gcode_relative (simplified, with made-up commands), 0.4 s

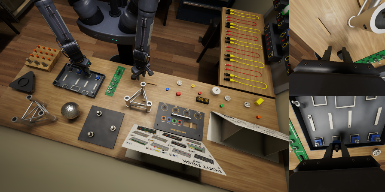R 423 -67 66, -1 0 -100, -6 -100 0, 25. L 368 300 67, 0 0 -100, 77 -64 0, 35. Base. Camera 839 422 858, -39 -7 -92, -25 97 3

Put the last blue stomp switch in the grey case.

T1 G91 G1 X0.9 Y0.1 Z-3.3 A0.0 B0.0 C0.0 S0.2
